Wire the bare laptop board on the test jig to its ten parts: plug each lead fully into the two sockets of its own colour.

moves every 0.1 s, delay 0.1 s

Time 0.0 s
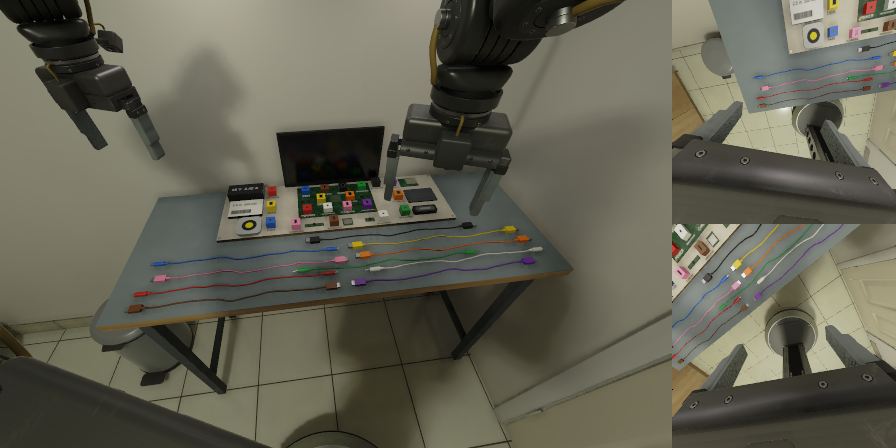C546 R537573321500600500596500472110e569480264 L414569351500600500596500472110e390492293 E516546

hold
R500498500 L500498500
R500495500e500495500 L500495500e500495500
R500490500e500490500 L500490500e500490500
R500485500e500484501 L500485499e499485500
R500481499e500481500 L500481499e499481500
R500476499e500477499 L501476500e501477500
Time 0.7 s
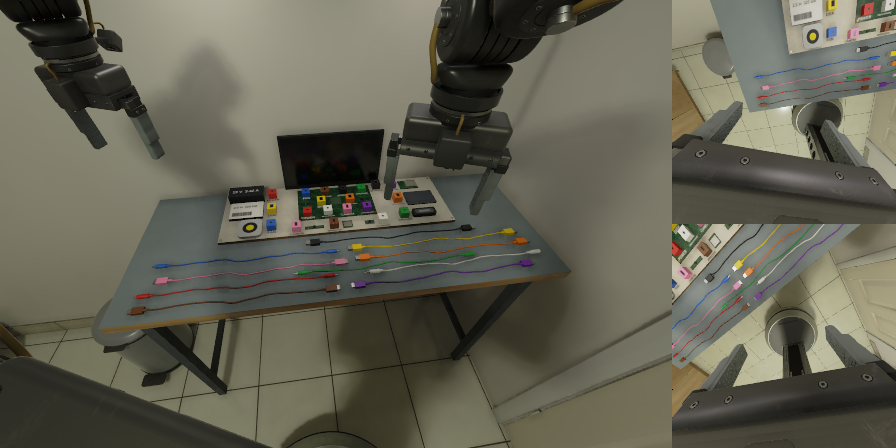C546 R537573321500600500596500472110e569480264 L414569351500600500596500472110e390492292 E516546

R500472500e500476497 L501472500e503475499
R501474500e500477498 L500474500e502476499
R501477500e500478499 L500476500e501477499
R500478500e500478500 L500478500e500478500
R500477500e500478500 L500477500e500478500
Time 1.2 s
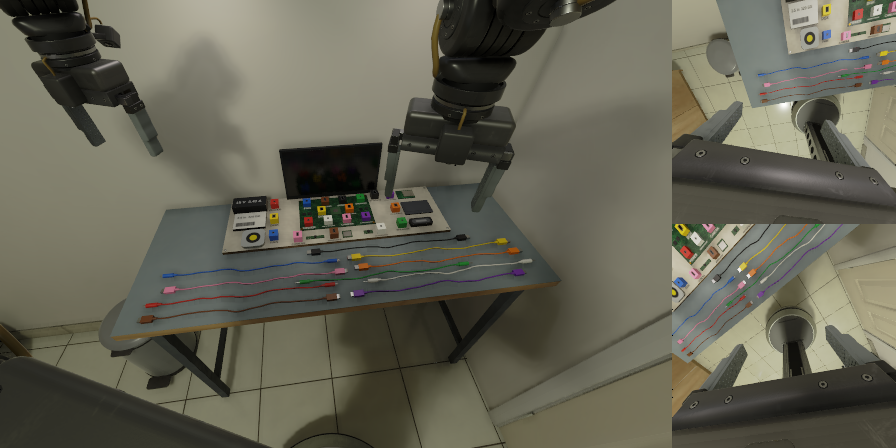C546 R537571321500600500596500472110e569479263 L414567351500600500596500472110e391491292 E516546

R500479499e500479500 L500479500e499479500
R500480499e500479501 L500480500e499479500
R500479500e500479501 L500479499e500479500
R500479500e500479500 L500478499e500479500
R500480500e500479500 L500479500e500479500
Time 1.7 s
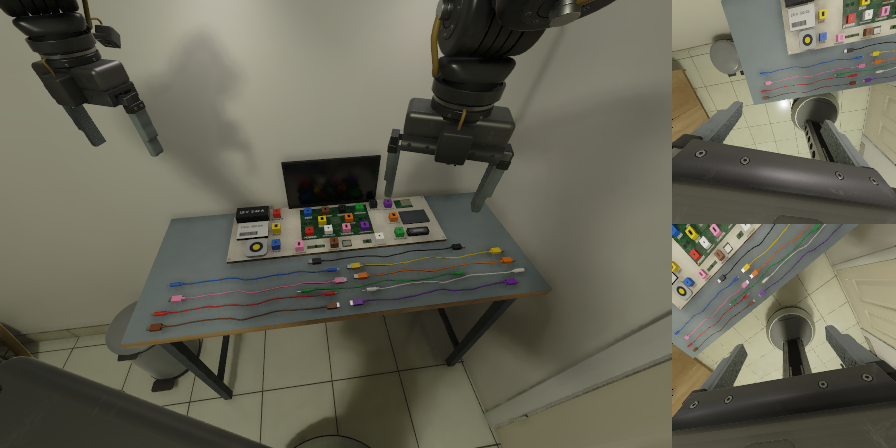C546 R537571321500600500596500472110e569480263 L414567351500600500596500472110e391491292 E516546

R501479500e500478500 L500479500e500479500
R501479500e500478500 L500479500e500478500
R500477500e500478500 L501477500e500478500
R500479499e500479501 L501479500e500479500
R500478500e500478500 L500478500e500479500
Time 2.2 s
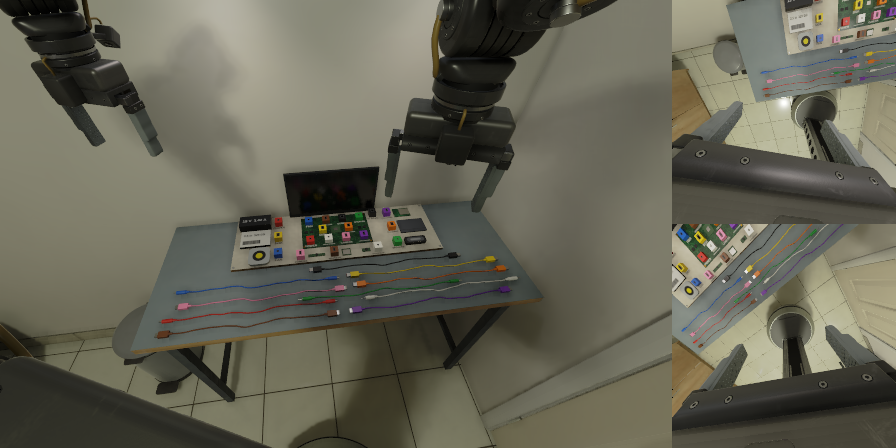C546 R537571321500600500596500472110e569480263 L414567351500600500596500472110e391491292 E516546

R500479500e500478500 L500478499e500478500
R500478500e500478500 L500478500e499478500
R500479499e500478500 L500479500e500478500
R500478500e500478500 L500478500e500478500
R500478500e500478500 L500478499e500478500
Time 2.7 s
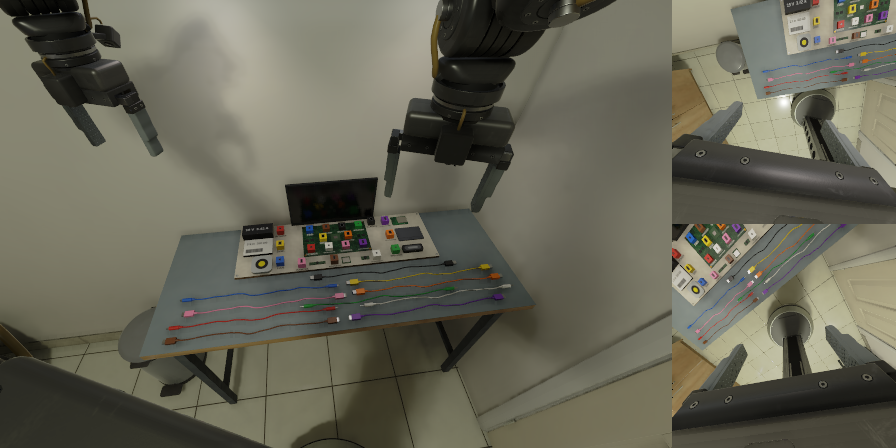C546 R537571321500600500596500472110e569480263 L414567351500600500596500472110e391491292 E516546

R500478500e501478500 L501478499e499479500
R501478499e501478500 L500479500e499478500
R501481499e501479502 L500481500e499480501
R500487500e500482503 L500486500e498483502
R500492501e500489502 L501491500e498490501
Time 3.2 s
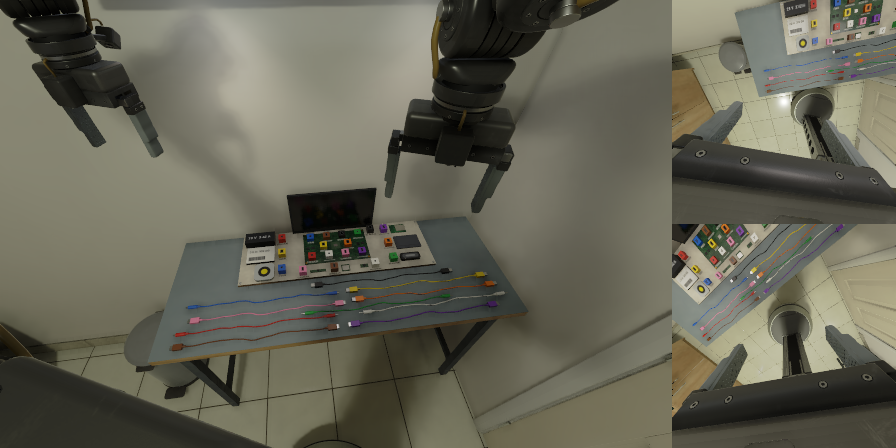C546 R537572321500600500596500472110e569480263 L414568351500600500596500472110e391492292 E516546

hold
R500499500
hold
hold
L500499499
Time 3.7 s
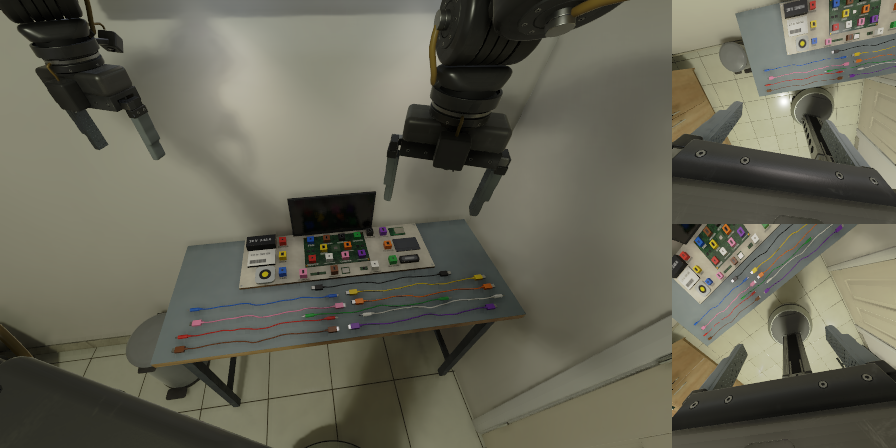C546 R537573321500600500596500472110e569480264 L414569351500600500596500472110e390492292 E516546

Le502496498
Le506492496
Le510489494
R501501498497504501460 L498504501501502498460
R503502495493511502460 L493513502503505495460
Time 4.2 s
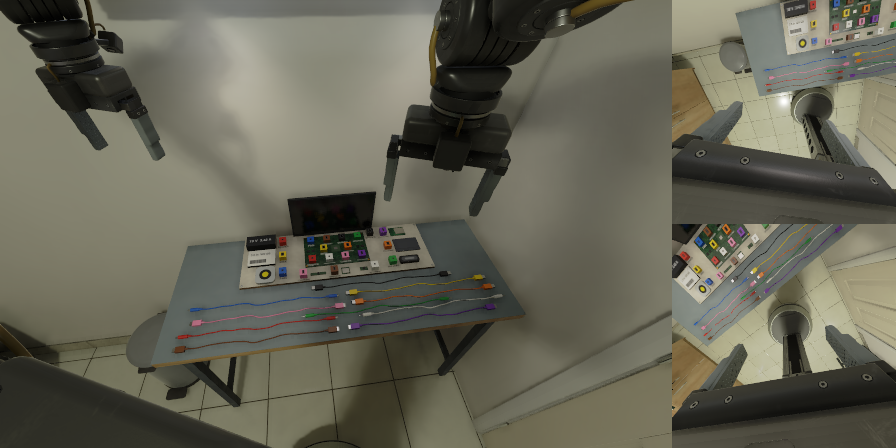C546 R537573321500600500596500472110e569480264 L414569351500600500596500472110e392490291 E516546

R504505492488519503460 L489524504506509491460
R503507490482526504460 L487534506509512487500
R503507489479530504460 L492540507510513485500
R505506488476532504463 L500544506512513484460
R506506488475532503500 L510544505513512484460
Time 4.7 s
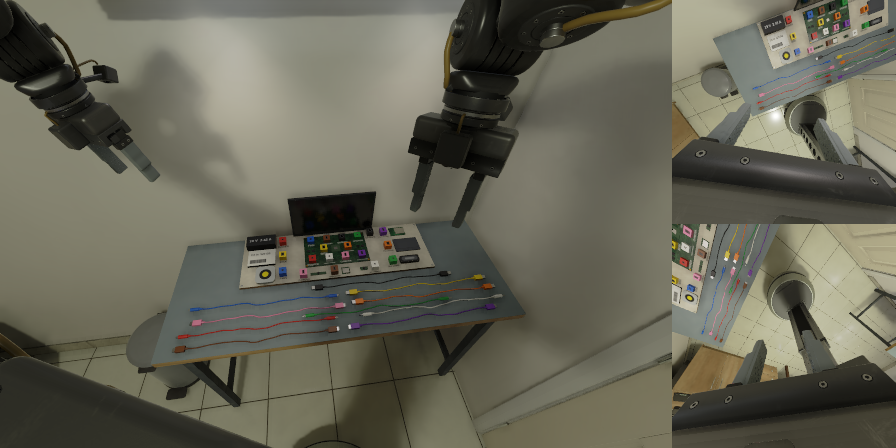C546 R539576316489596475577493437044e578487272 L410584354521597511588486454081e375503288 E516546

R508506489474532503500 L518544502513511483460
R508507491474531502500 L524542501512509484469
R508508493473530501500 L528543500512507485500
R509511496472530500500 L531545498512505486500
R510513498471530500500 L534546497510502487500e486569495
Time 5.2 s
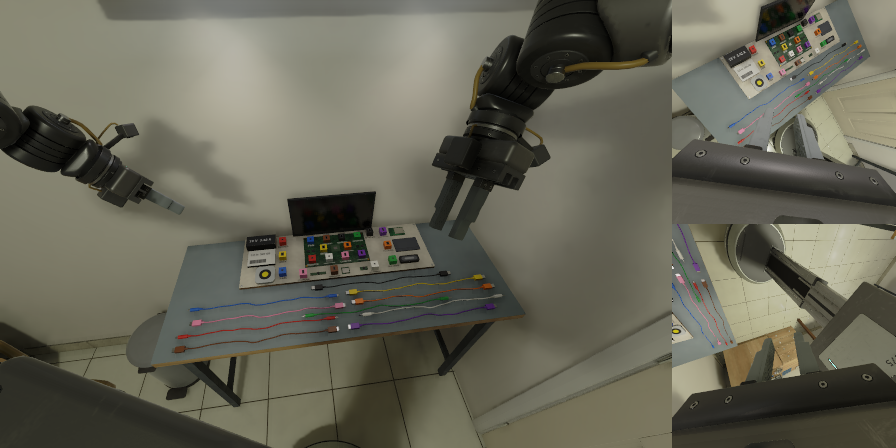C546 R542579312463576447535459416029e595503283 L420607355549583525573476436029e356536284 E516546

R513517499471530499500 L534547495508499490500e492560497
R516521500470529498500 L532546494505496493500
R518526500470529497500 L532546494504495496500e503558502
R518531500470529495500 L531549494502493499500
R518536501470530494500 L533552494500493502500
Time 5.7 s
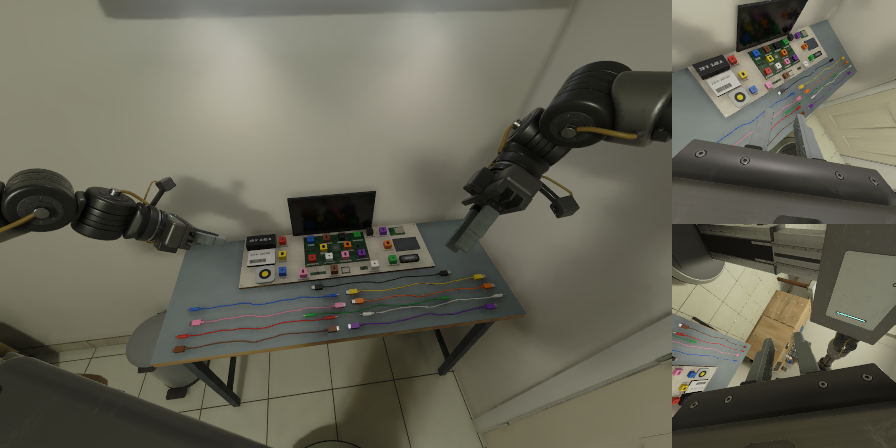C546 R549590311434548442494420441029e616530287 L437631352559573536572473436029e352568282 E516546

R518541501469531493500 L536553494499493504500
R518543500470531492500 L541547497500495507500
R518544499470530491500 L545542498501496510500
R517545499471530491500 L547536499503498512500
R515546500470530491500 L545529500505500513500
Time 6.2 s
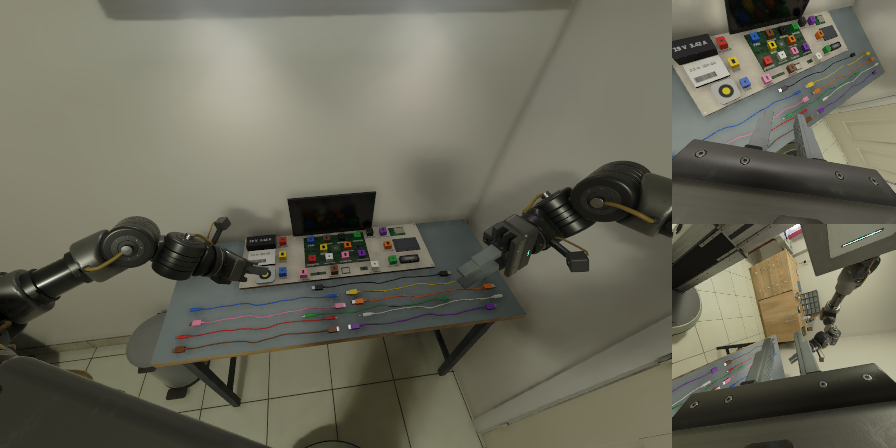C546 R557609312414533460467406494029e635564276 L455653350549577541580479443029e367603290 E516546

R513545500470531490500 L539521501506501512500
R512543500471531490500 L530513502505501510500
R511542500471531490500 L519508501504501507500
R511541501471531490500 L508502500
R510540501472531490500
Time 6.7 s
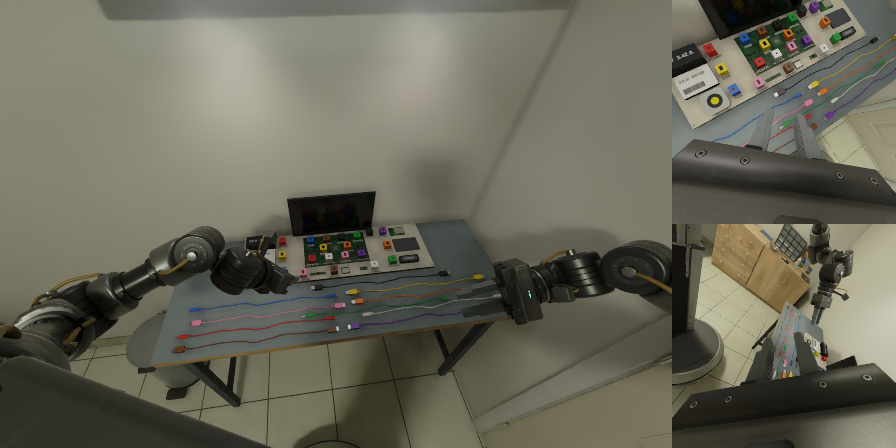C546 R564634312407536495470430565029e645588255 L473664350535581547581500441029e388619300 E516546

R509539501472532490500
R508537500472532491500
R507536500473533491500
R506535500475533492500
R504533499476534492500
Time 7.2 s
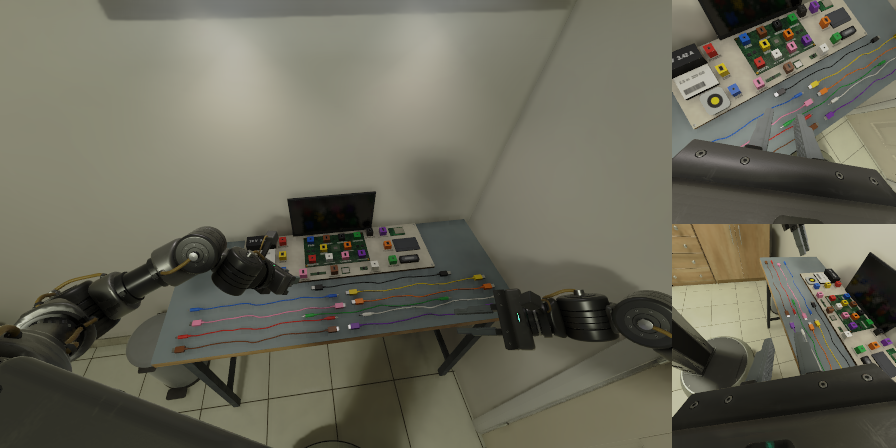C546 R569651312418553521504469595029e648597240 L473664350535581547581500441029e389620301 E516546

R502530499477535492500e498509492
R500526499480535492500
R498521499483534492500
R497516499487534493500
R497509500491533494500
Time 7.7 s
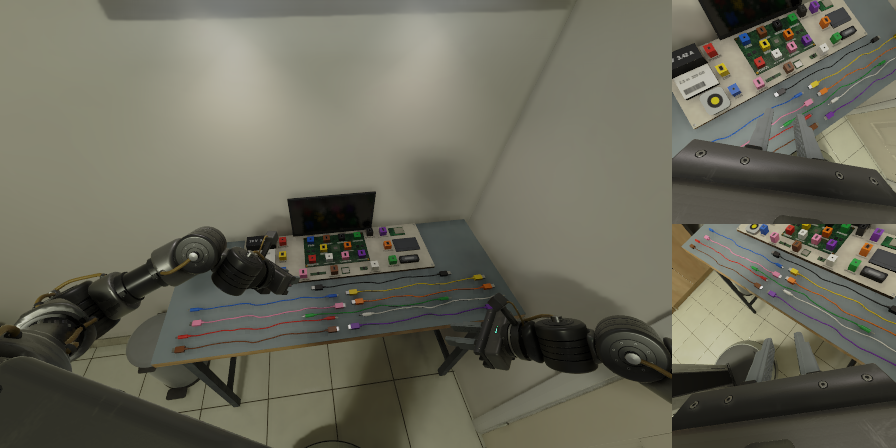C546 R569667312448575541563501578029e646603236 L473664350535581547581500441029e389620301 E516546

R497504500495530495500 L500500500
R498499502498525496500
R499497502499520497500
R500497502500513498500
hold
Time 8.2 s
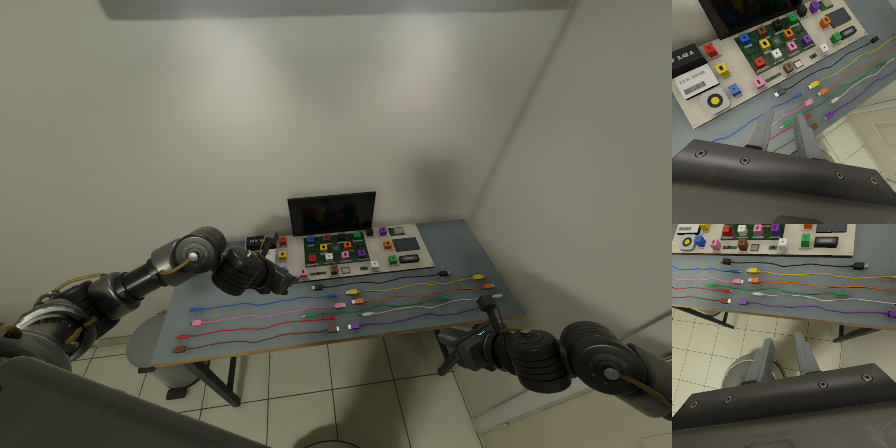C546 R568668312475581553590501543029e641609240 L473664350535581547581500441029e389620301 E516546

R500500500
hold
hold
B504500495
B517500482
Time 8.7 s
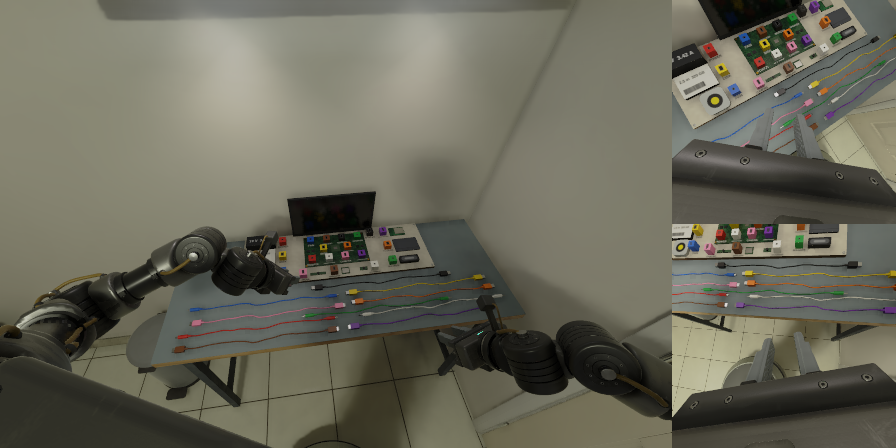C546 R568667312476581554592500540029e640610241 L473664350535581547581500441029e389620301 E516546

B533499464
R503502503 L503502505 B546498451
L505504507 B550498446
B545498453
B532499465
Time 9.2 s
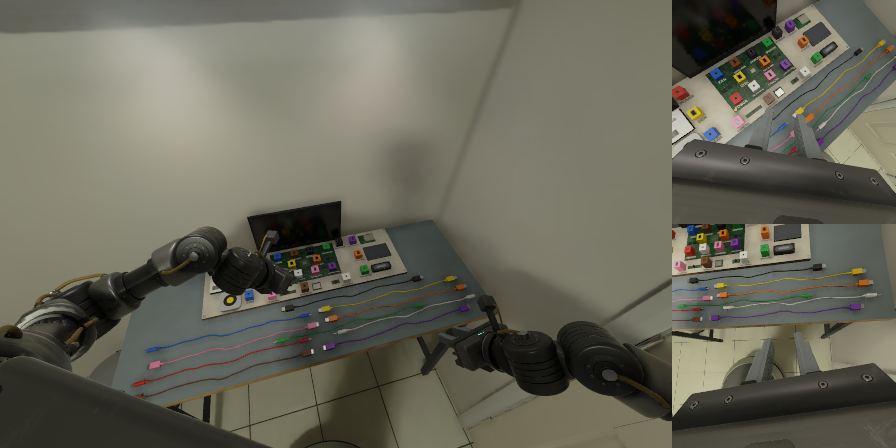C547 R568668311476581554592500540029e639610239 L473664350535581547581500441029e387619295 E516546

B516500484
R496496494 L495496492 B505500504
L495496493 B505500520
B511500535
L500502504 B518501548
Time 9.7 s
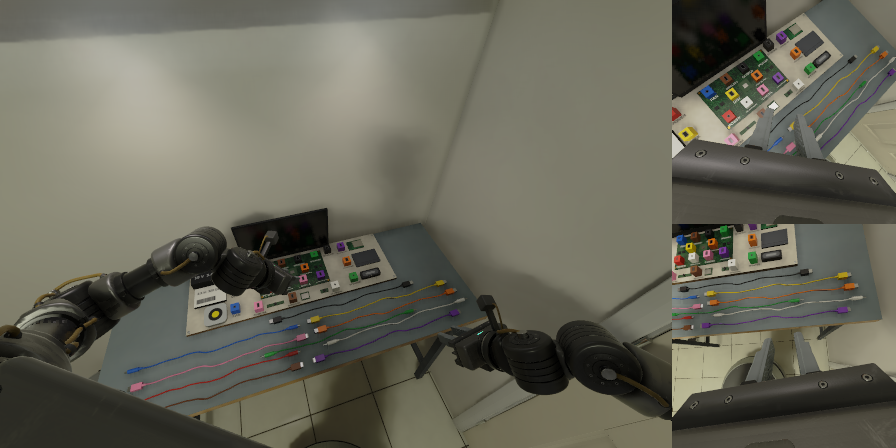C546 R568667313476581554591499540029e641610242 L473663351535581548581500441029e391620304 E516546

R501504507 L501504506 B522501560
L499502503 B525501568
R497499499 B527502574
B529502579
B529502580
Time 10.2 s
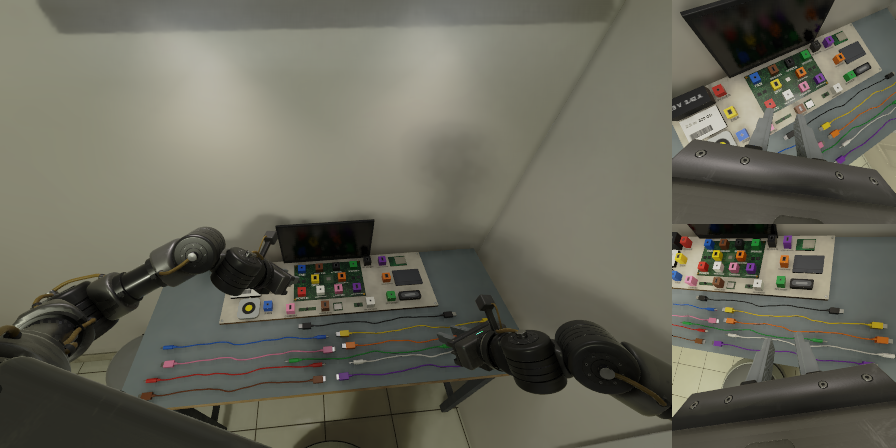C546 R568667312476581554591500540029e640610236 L472664350535581547581500441029e391619303 E516546

B528502577
B527502574
B525501567
B521501556
B516501544
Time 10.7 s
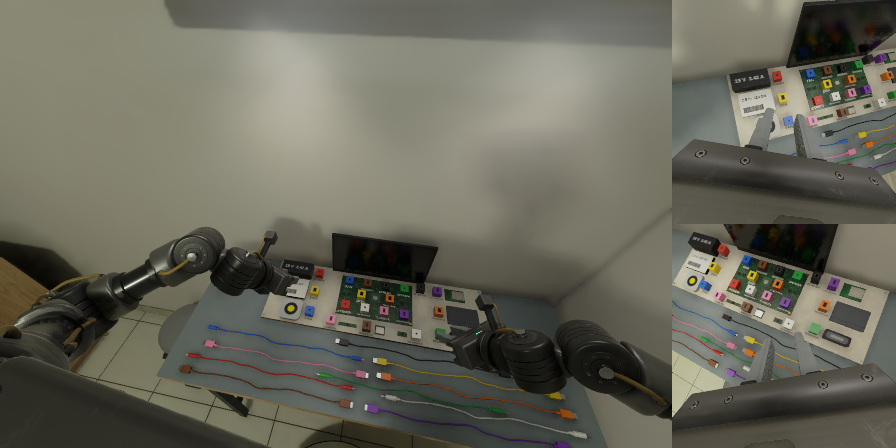C546 R568668312476581554591500540029e640610238 L472664350535581547581500441029e390619301 E516546

R501499498 L501499498 B512501533
B507500518
L502499499
R502499498 L502499499
R501499498 L501499499
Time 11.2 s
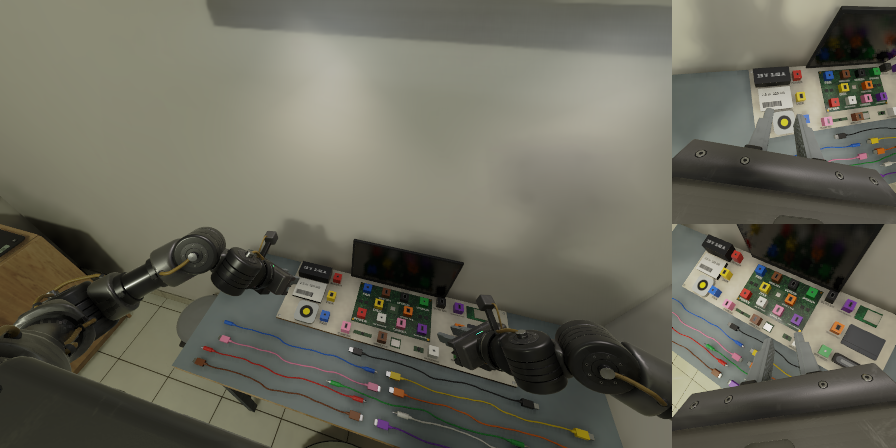C546 R568668312476581554591500540029e640610241 L473664350535581547581500441029e389619300 E516546

hold
hold
hold
hold
hold
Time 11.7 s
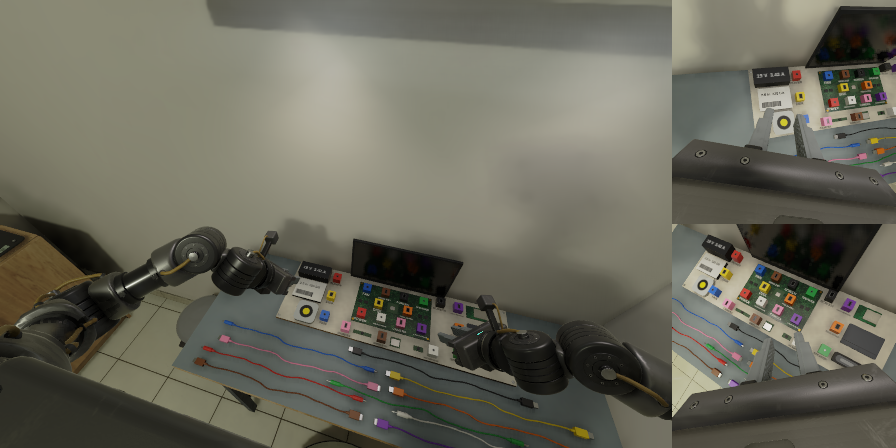C546 R568667312476581554591500540029e640610241 L473664350535581547581500441029e389620300 E516546

E498501
E482506
E455514
E429522
E420524
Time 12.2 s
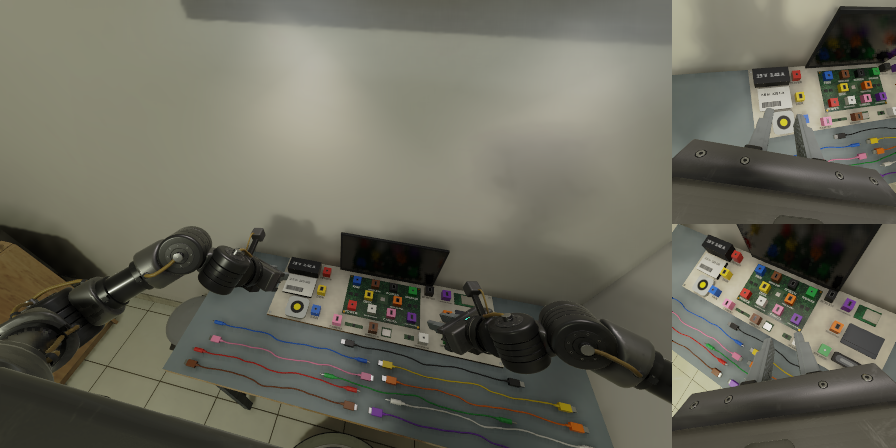C548 R563667316473581552589500546029e639609249 L466663349532581549584500446029e385619294 E512547

E436519
hold
hold
hold
hold
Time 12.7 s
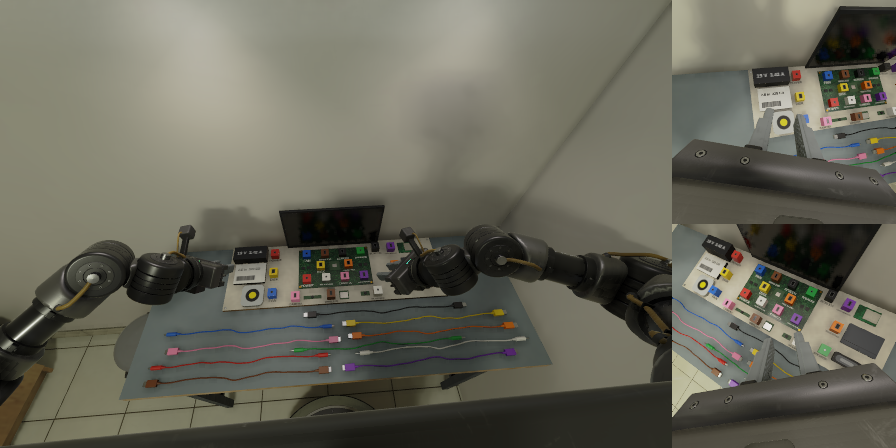C553 R534665331459581542572500570029e626607290 L431661333516581557596500473029e370617257 E495552

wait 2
L501500499
L508504498502498503500
L516508495503497505500
L526512493505496508500
L530513492506496510500
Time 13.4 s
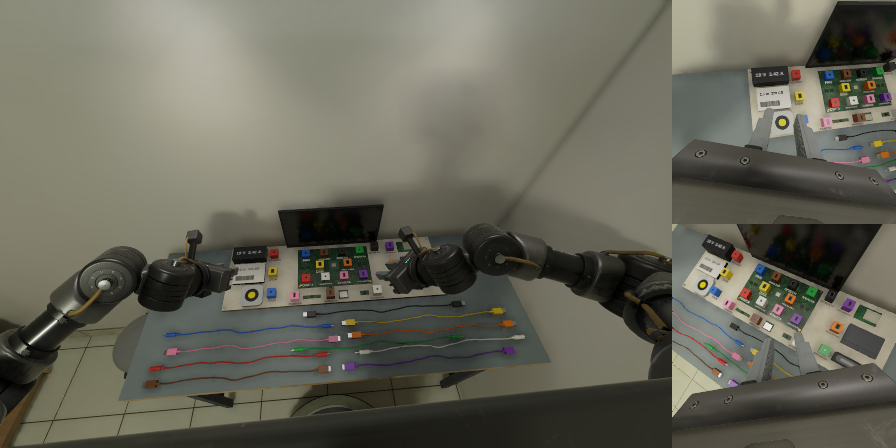C553 R533665331459581542571500570029e626607290 L435663332511580559597505476029e373620257 E495552

L527511493505499510500e520516502
L520509494503501508500e503499509
L515507496502504505500e492484516
L512507496500506504500e489479521
L513507496500509504500
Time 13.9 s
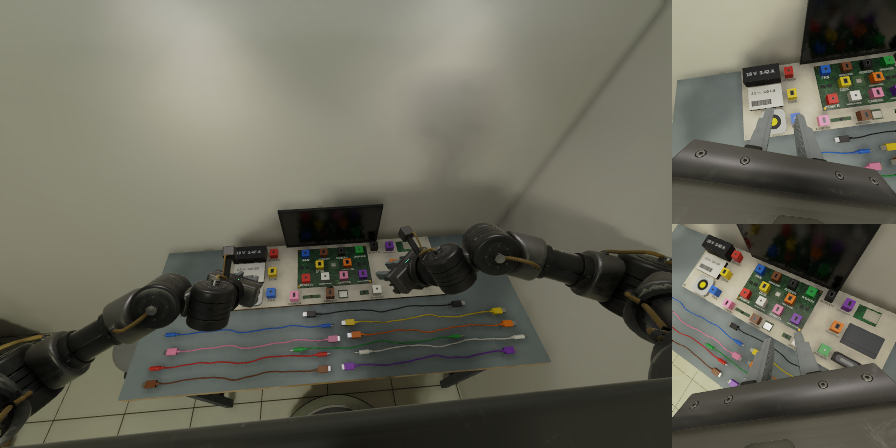C553 R533665331459581542571500570029e626607290 L446668329500577564595520476029e379624261 E495552

L516508495499513504500
L521512493498524505500e493480520
L525515492496534506500e495483518
L526516492494539506500e499483520
L527517492491540507500
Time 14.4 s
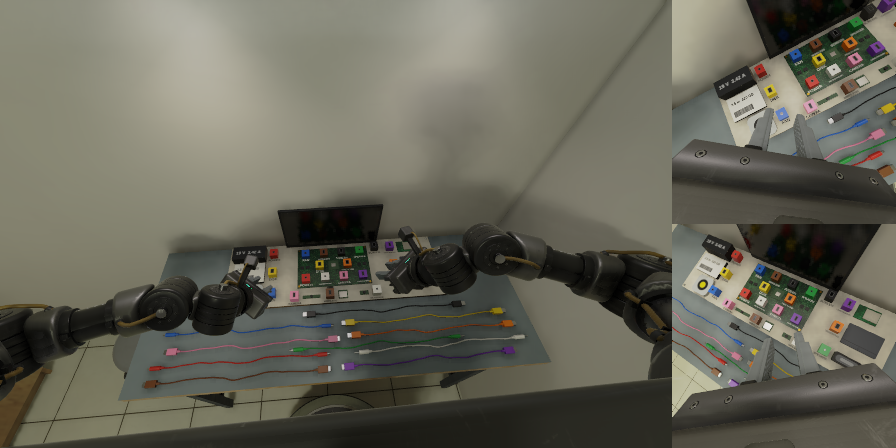C553 R533665331459581542571500570029e626607290 L456674326517579558576527441029e376614272 E495552

L527518492489539508500
L527520492486537511500
L528522492484531513500
L528524492482525515500
L525525493483517514500
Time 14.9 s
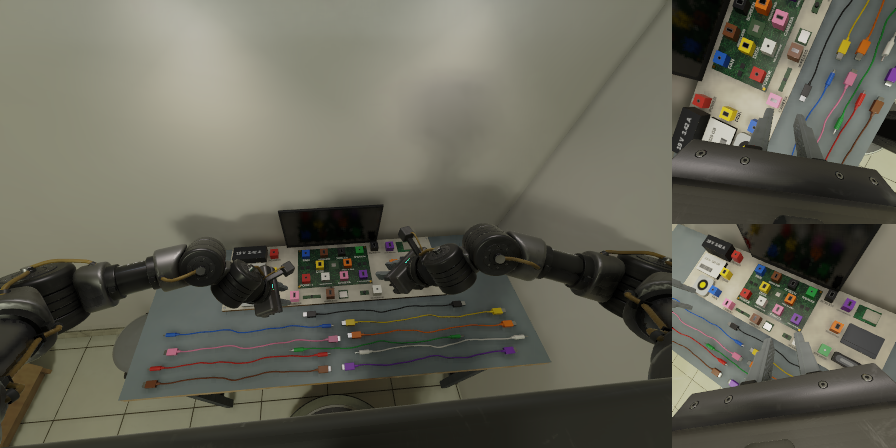C553 R533665331459581542571500570029e626607290 L469683322529592527526520406029e388609289 E495552

L519524494485511513500
L514524495490507509500
L508521498494503505500
L503514498497501502500
L501506499
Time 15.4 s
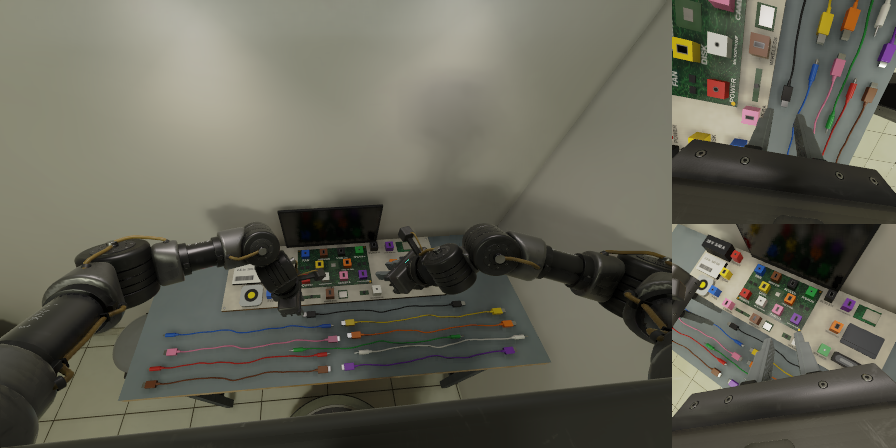C553 R533665331459581542571500570029e625607290 L478696319514599501505500400029e411610301 E495552

hold
hold
hold
L501510500500500500496e503502500
L502520500
